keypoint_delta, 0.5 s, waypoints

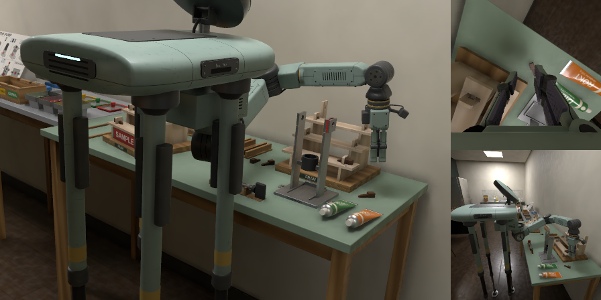R 488 456 1455, 13 99 4, -14 6 -99, 32. Base. Camera 594, 2 31 95, 100 -6 0

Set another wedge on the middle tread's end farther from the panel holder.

R512584492451505490487499491 B500500500
